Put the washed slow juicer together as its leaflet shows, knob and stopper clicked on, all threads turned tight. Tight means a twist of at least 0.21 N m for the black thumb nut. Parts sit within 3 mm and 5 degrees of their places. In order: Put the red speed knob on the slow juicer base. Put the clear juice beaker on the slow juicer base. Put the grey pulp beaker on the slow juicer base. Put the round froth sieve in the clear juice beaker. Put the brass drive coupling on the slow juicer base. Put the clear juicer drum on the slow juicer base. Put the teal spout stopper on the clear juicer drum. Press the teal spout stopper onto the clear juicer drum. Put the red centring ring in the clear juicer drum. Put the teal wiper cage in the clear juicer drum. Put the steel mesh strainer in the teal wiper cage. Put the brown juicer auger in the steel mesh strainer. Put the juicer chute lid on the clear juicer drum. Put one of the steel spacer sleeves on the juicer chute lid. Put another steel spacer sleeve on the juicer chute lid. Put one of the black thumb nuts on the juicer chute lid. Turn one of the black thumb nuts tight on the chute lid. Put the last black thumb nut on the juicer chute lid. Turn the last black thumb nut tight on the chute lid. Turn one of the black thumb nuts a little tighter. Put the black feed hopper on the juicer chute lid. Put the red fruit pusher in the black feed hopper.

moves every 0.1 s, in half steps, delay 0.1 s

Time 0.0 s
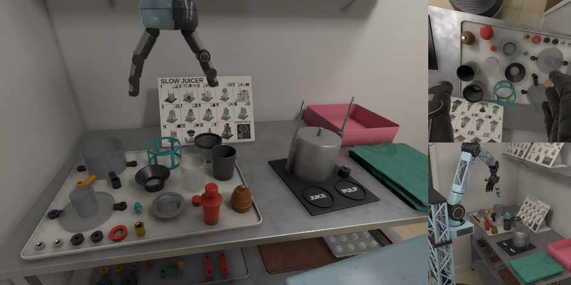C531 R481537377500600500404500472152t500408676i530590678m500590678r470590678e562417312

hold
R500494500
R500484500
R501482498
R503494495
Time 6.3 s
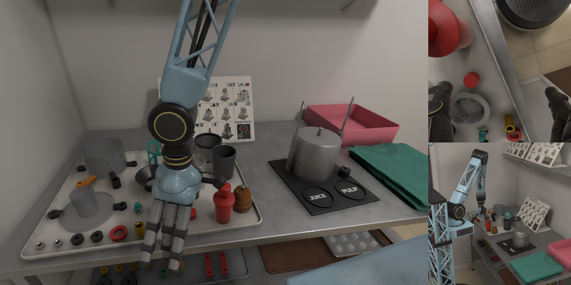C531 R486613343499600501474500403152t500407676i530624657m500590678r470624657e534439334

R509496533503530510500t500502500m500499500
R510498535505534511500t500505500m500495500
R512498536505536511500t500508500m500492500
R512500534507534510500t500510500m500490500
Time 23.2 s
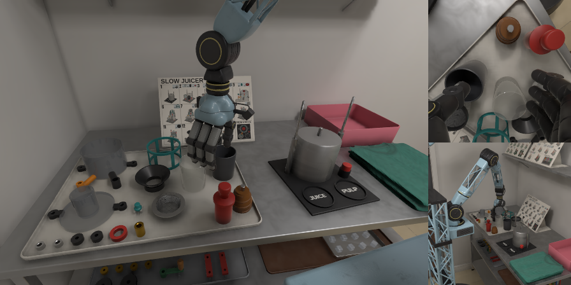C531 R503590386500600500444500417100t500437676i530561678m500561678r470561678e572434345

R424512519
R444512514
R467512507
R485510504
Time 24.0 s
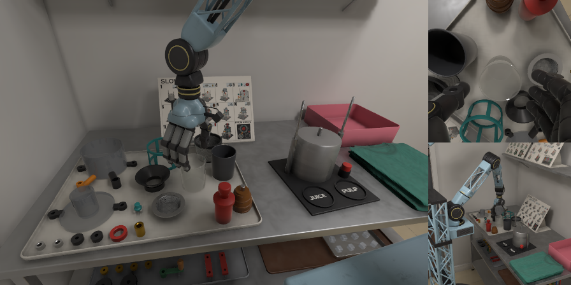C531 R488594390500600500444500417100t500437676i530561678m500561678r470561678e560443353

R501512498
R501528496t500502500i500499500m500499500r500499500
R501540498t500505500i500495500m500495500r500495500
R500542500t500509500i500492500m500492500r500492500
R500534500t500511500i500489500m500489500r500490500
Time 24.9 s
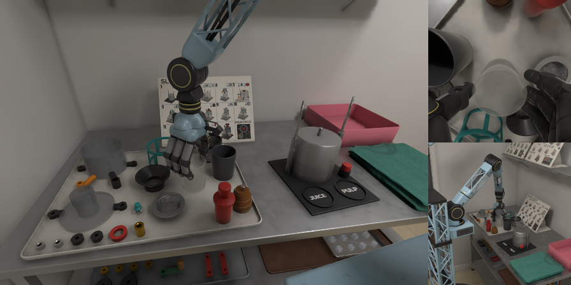C531 R488604390500600500444500417081t500447676i530548678m500551678r470548678e556448356

Rt500506500i500498500m500496500r500498500
Rt500511499i500497499m500494499r500497499
Rt500510499i500496499r500496499
Rt500510499i500495500m500491500r500495500
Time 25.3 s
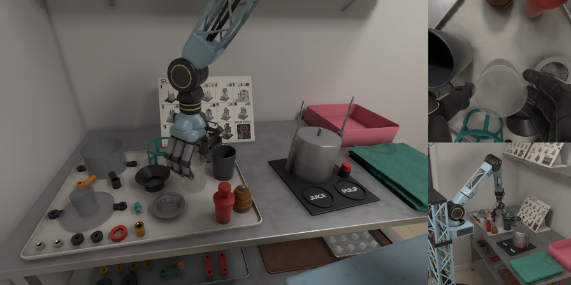C531 R488604390500600500444500417080t500448676i530546678m500551678r470546678e556448356

Rt500509499i500496500m500489500r500496500
Rt500510499i500495500m500487499r500496500
R500492500
R500480500m500488499
R500460500i500497500
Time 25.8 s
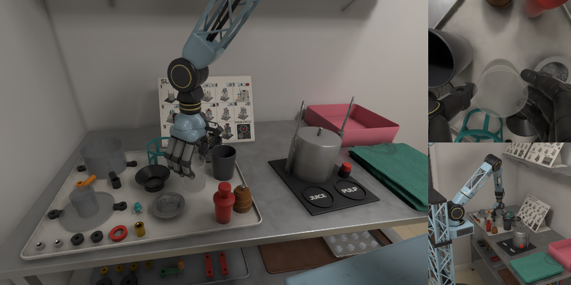C531 R488604390500600500444500417078t500450676i530542678m500551678r470543678e556447356

R502444499
R508424498
R518406497
R536400494498502501500
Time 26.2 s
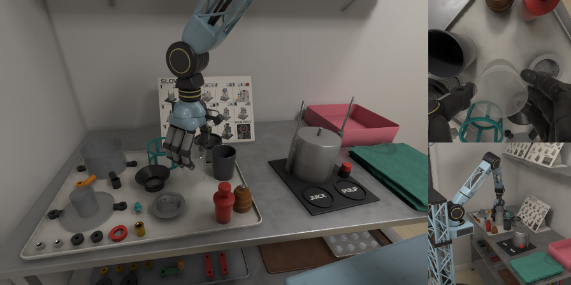C531 R488593390500600500444500417078t500450676i530542678m500551678r470542678e561442352

R556406493
R576426489498504501500
R594450488500504500500
R606472485499504498500
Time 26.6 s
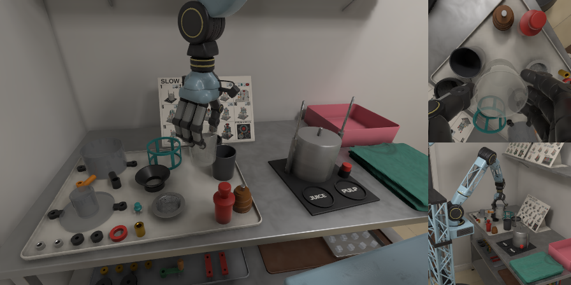C531 R498575388499600500443500418078t500450676i530542678m500551678r470542678e572430340

R610488486498504499500
R612500485498506499500
R612510485
R612516484499506498500
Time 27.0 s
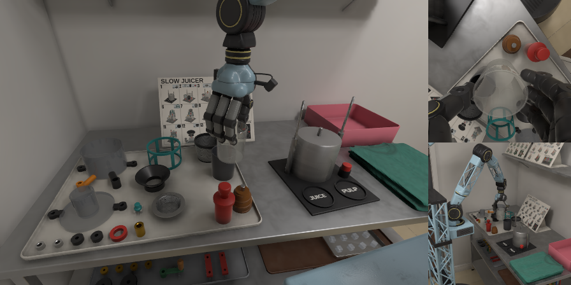C531 R520571385499600500440500420078t500450676i530542678m500551678r470542678e583423329

R610520484
R610524484499506498500
R608528487
R608532485500504500500
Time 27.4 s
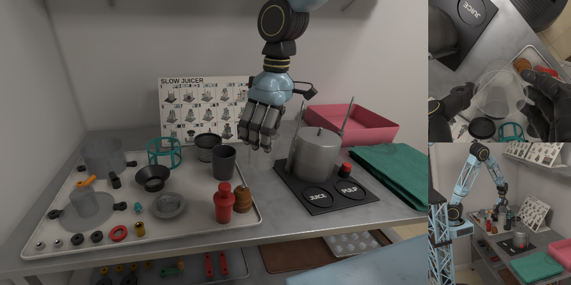C531 R542575382500600500438500422078t500450676i530542678m500551678r470542678e591420322

R606534485500504500500
R606534485499506498500
R604536486499506498500
R600540487
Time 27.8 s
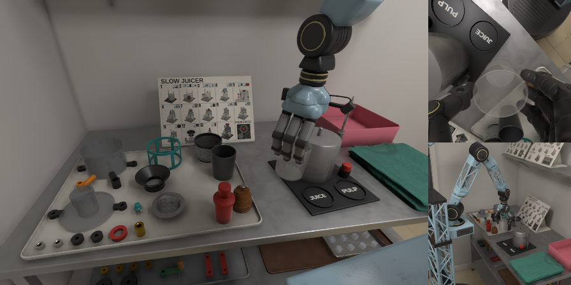C531 R564582379499600500435500424078t500450676i530542678m500551678r470542678e599419320

R594542486
R578542489499502498500
R556542491
R532538495
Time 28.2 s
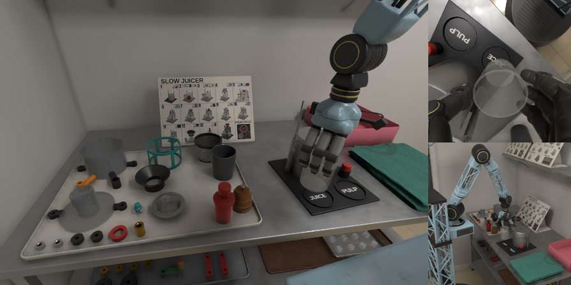C531 R583591376499600500434499425078t500450676i530542678m500551678r470542678e607422323

R514532498
R502520499
R498508501
hold
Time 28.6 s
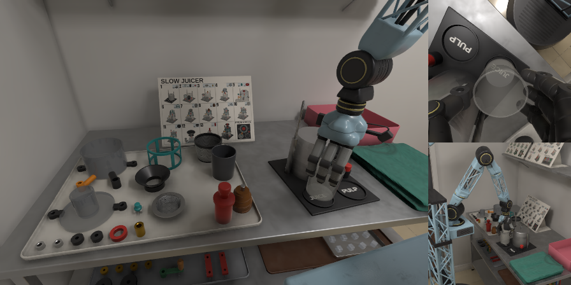C531 R587598376500600499433499425078t500450676i530542678m500551678r470542678e608425328

R500500500
hold
hold
R500506500501500502500
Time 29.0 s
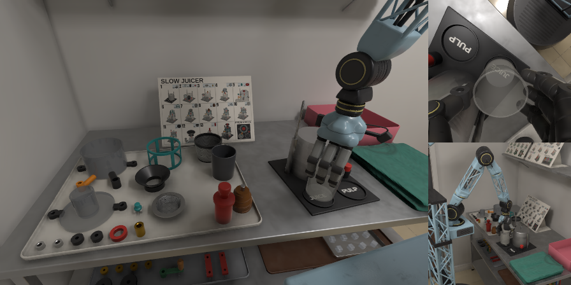C531 R587598376500600500433500425078t500450676i530542678m500551678r470542678e608425329

R501514498
R501518498
R500514500
R500510500
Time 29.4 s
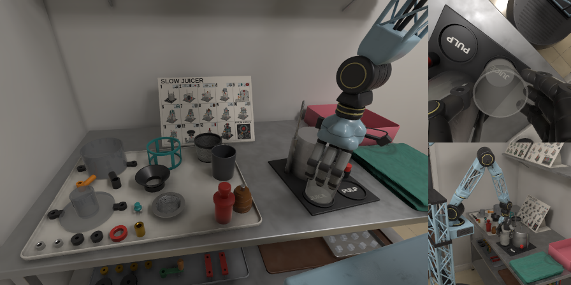C531 R587600376499600500433499425078t500450676i530542678m500551678r470542678e609426331

R500508500
R500506500
hold
hold
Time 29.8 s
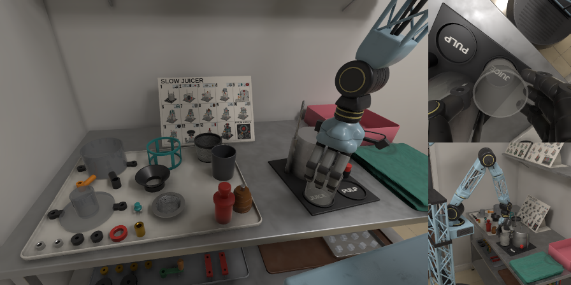C531 R587602376499600500433499426078t500450676i530542678m500551678r470542678e608427333

Rt500508500m500491500r500498500
R500500500t500503500i500499500m500497500r500499500
Rt500499500i500501500m500501500r500501500
hold
Rt500499500i500501500m500501500r500501500
Rt500499500i500502500m500501500r500502500
Rt500497500i500504500m500503500r500504500
R500494500t500493500i500509500m500506500r500509500
R499478498t500493500i500511500m500507500r500511500
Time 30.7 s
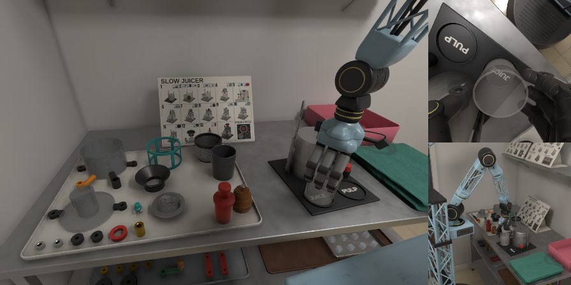C531 R587602376499600500433499425085t500446676i530546678m500555678r470546678e608427333

R495460497t500496500m500504500
R478442496m500501500
R453438494t500498500i500504500m500501500r500504500
R421454491500498500500t500495500i500506500m500504500r500506500
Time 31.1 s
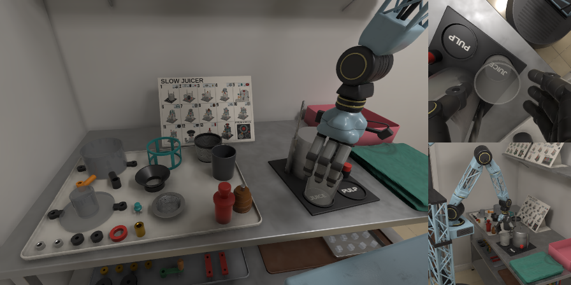C531 R584593375499600500433500425095t500442676i530555678m500560678r470555678e608424326

R396478492m500503500
R382496502500496500500m500501500
R380502517500496500500m500499500
R384506530
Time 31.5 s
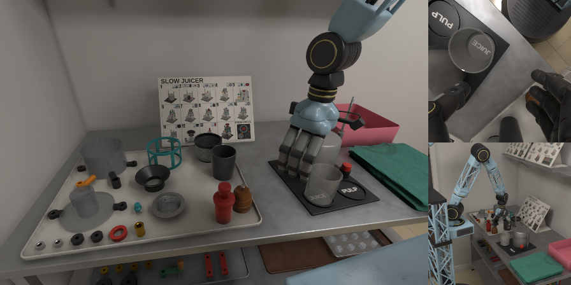C531 R564589375500600501435501424101t500437676i530560678m500562678r470561678e598421323

R387508542499496502500
R393506555501496502500
R397506562500496500500
R400506567500496500500
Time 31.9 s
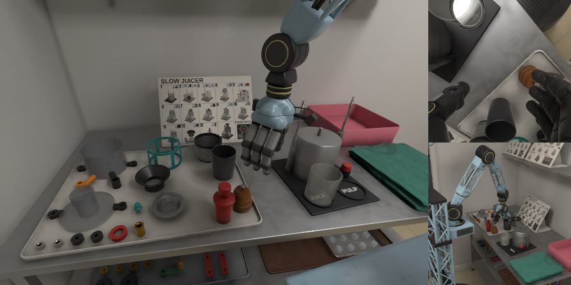C531 R541590384500600500436500423101t500437676i530561678m500561678r470561678e589426334

R403508569
R411506568502498501500
R418506562502498501500
R433508552
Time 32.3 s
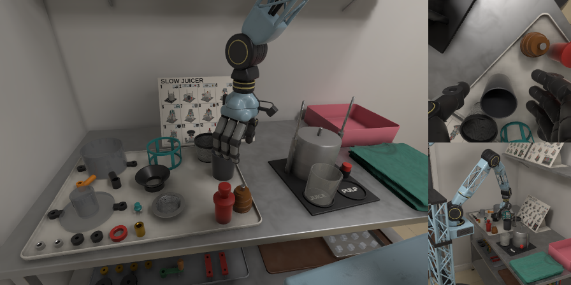C531 R522592398501600500438500422101t500437676i530561678m500561678r470561678e580434346

R452508538
R473510522
R488508510
R497506503
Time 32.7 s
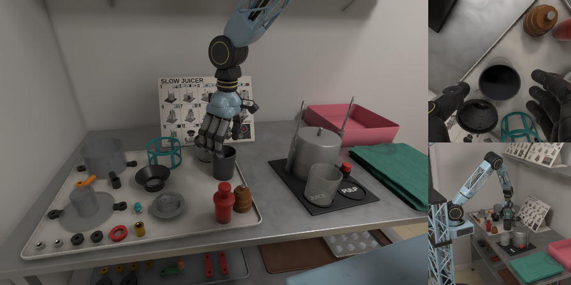C531 R513594404500600500438500421101t500437676i530561678m500561678r470561678e574440353

hold
hold
R499514498
R499528498t500502500i500498500m500499500r500498500
R499540498t500506500i500495500m500495500r500494500
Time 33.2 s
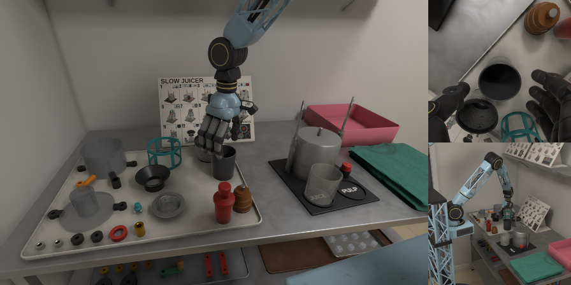C531 R513595405500600500438500421101t500437676i530561678m500561678r470561678e574441354

R502540499t500509500i500491500m500492500r500491500
R502534499t500511500i500489500m500490500r500489500
R500524500i500489500m500489500r500489500
Rt500506500i500495500m500495500r500495500
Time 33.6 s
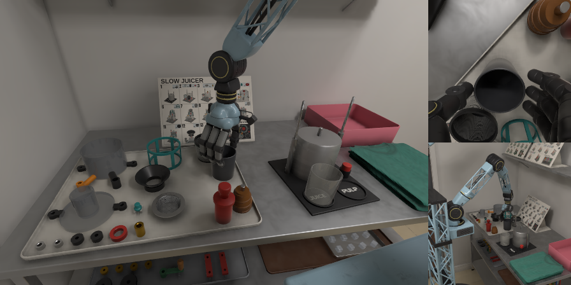C531 R513603404500600500438500421086t500445676i530553678m500554678r470552678e571445357

Rt500492500i500495500m500500499r500496500
R502500499t500502500i500499500m500499500r500499500
Rt500507499i500498500m500496500r500498500
Rt500512499i500497500m500494500r500497500
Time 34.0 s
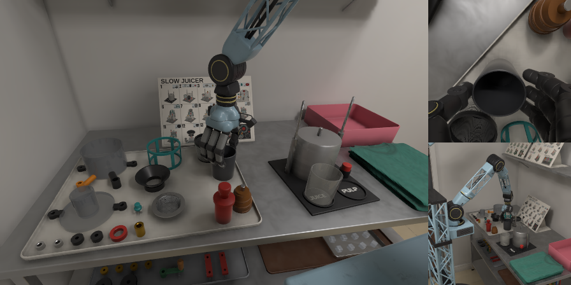C531 R513604404500600500438500421084t500444676i530546678m500551678r470546678e571446358

R500500500
Rt500510499i500495499m500490499r500495499
Rm500489499r500495499
Rt500510499i500496499
R500492500r500497500
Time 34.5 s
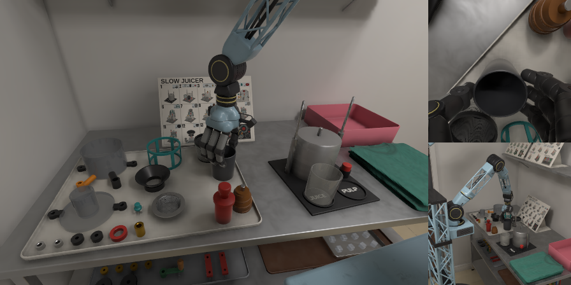C531 R513604404500600500438500421078t500449676i530543678m500551678r470543677e571446358

R500478500i500497500
R503460497
R509442493
R524428483500498500500
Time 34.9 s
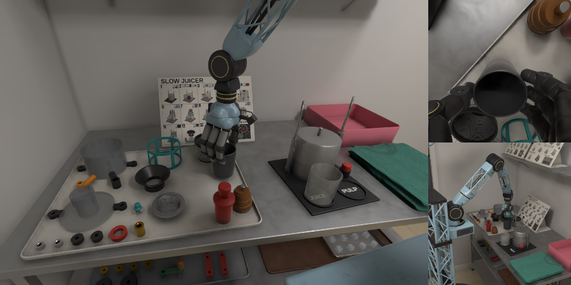C531 R513600404500600501438500421078t500449676i530543678m500551678r470543678e572443356

R547420468
R568428452498498501500e561442429
R581442442498498501500e563444427
R591460439498496501500e556450424
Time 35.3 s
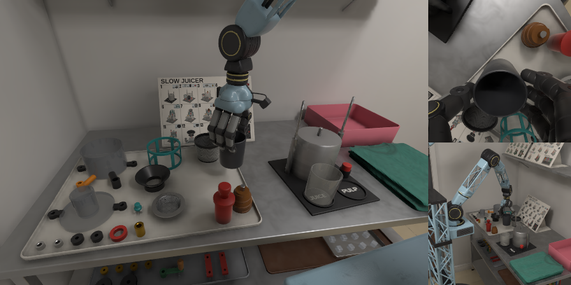C531 R521585398500600501439501421078t500449676i530543678m500551678r470543678e581433344

R594470436498496499500e547452423
R596478434498496499500
R596482436498496499500
R599484439500496500500
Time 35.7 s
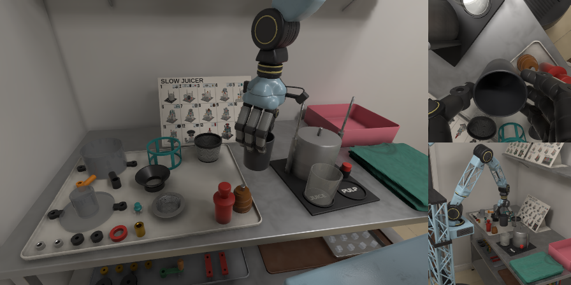C531 R540579386500600501441500419078t500449676i530543678m500551678r470543678e591423328

R601484445500496500500
R605482452498496499500
R605482460498494499500e511476428
R608484470e508480433
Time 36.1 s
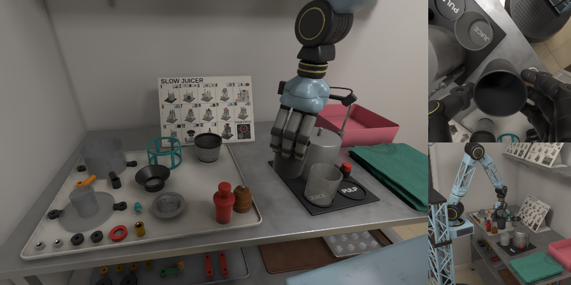C531 R560575374499600501444501417078t500449676i530543678m500551678r470543678e597416311

R611484480499496498500
R614482493498496499500
R613482510498496499500
R611486527499496498500
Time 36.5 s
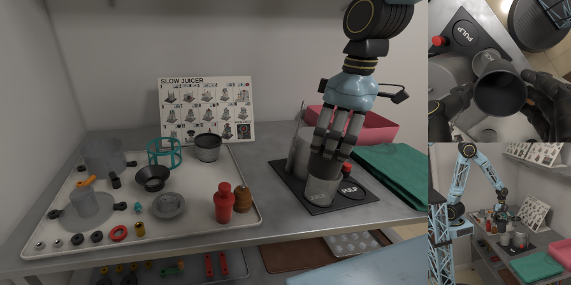C531 R582572370499600500447500415078t500449676i530543678m500551678r470543678e599412299

R609492540499496498500
R601508549499496498500
R592536549499496498500
R576564543
